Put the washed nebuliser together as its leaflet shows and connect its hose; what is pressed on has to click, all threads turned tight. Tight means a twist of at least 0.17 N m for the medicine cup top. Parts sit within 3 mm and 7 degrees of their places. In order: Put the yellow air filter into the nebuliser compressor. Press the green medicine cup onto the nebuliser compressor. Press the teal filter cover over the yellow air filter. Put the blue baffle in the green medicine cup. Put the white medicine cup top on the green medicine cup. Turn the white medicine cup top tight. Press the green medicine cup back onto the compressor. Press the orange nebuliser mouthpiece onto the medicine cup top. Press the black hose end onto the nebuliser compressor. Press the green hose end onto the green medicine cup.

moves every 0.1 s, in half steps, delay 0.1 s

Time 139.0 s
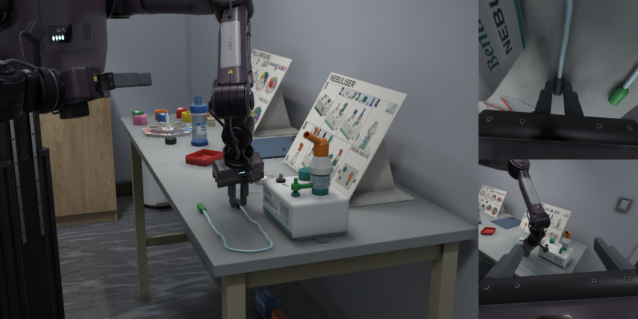C515 R456536509570507571570474433110e333501489 L499623607498591540405511470016e496505630

L504462500494494488500
L512454494485484465500
L523450488476474445500
L532446484469470435500
L536446477462470434500
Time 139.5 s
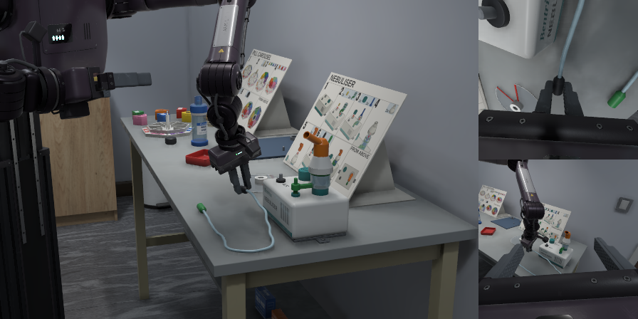C515 R455536509570507571570474433110e333501489 L504610604527592527422538450016e498496637

L538448474454470436500e499478507
L541448475449472439500e498488496
L543448474444474443500e498496492
L542448472440478448500e498504487
L543450469434482450500
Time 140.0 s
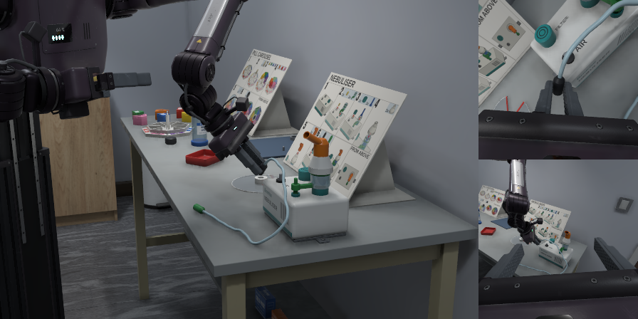C515 R456536509570507571570474433110e333502489 L516596596571570498462536415016e498493637

L542456468432486454500
L536476473440492461500e504564507
L527498482452496471500e503570523
L515518495471498483500e501546515
L504528503e496520497
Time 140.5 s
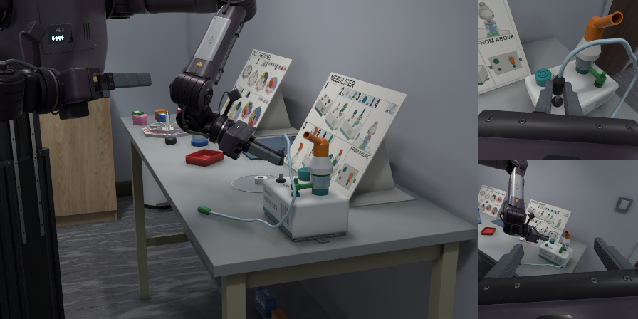C515 R456536509570507571570474433110e333502489 L524592589589539477475501403016e499506640

L497520504e495504491
Le495496491
hold
hold
hold
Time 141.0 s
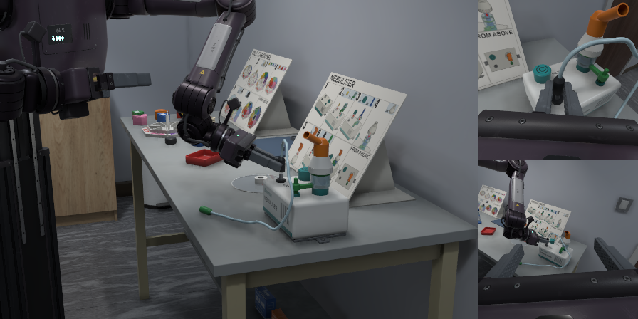C515 R455536509570507571570474433110e333502489 L524595589589539477475500403016e498507640

L497500504499500498500
hold
L498502501
L498504501498500501500
L499510503e497492495
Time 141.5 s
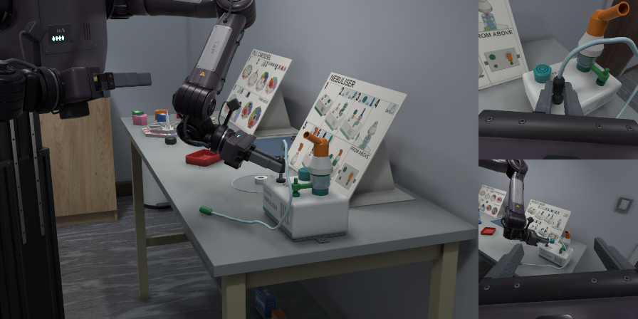C515 R456536509570507571570474433110e333502489 L524596589590538477475500403016e498508639

L499514503
L497516504
L497524504
L500528504
L500524504
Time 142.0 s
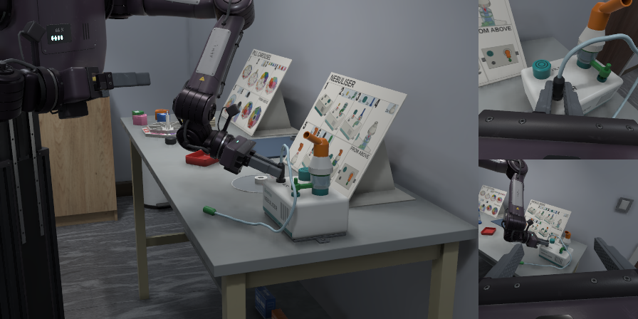C515 R455536509570507571570474433110e333502489 L524599589590536477475499403016e498509638

L500512504
L500502504
L500500504
hold
hold
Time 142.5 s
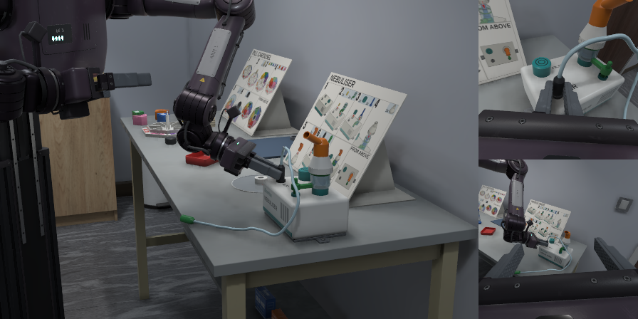C515 R456536509570507571570474433110e333502489 L524599589590538477475499403016e498509638

hold
hold
L499500503500500500515
hold
hold
